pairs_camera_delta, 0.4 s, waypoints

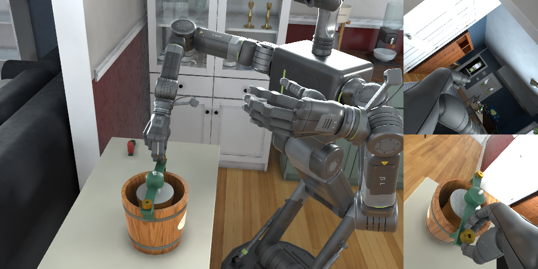R -134 70 1312, -4 86 51, -23 49 -84, 22, tips 15 29 124, 24 67 125, 6 67 125, -10 42 56, -22 41 51. L 126 -86 726, -73 -49 48, 64 -26 72, 96, tips 15 12 123, 21 -106 124, 4 -106 125, -13 -107 122, -28 -104 102. Base. Camera 964, 4 -87 -50

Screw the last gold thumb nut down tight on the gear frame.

R: position x=-1 y=+0 z=-1 rotation rx=-1.4 ry=+29.5 rz=+17.6 grip=-14 thumb thumb_x=+1 thumb_y=+9 thumb_z=-2 index index_x=-1 index_y=-6 index_z=-1 middle middle_x=+1 middle_y=-4 middle_z=-1 ring ring_x=+0 ring_y=+1 ring_z=-1 little little_x=+0 little_y=+0 little_z=+0 | L: position x=+0 y=-1 z=+1 rotation rx=+0.0 ry=-0.2 rz=+0.0 | base forward=+0 left=+1 turn_left=+0.0
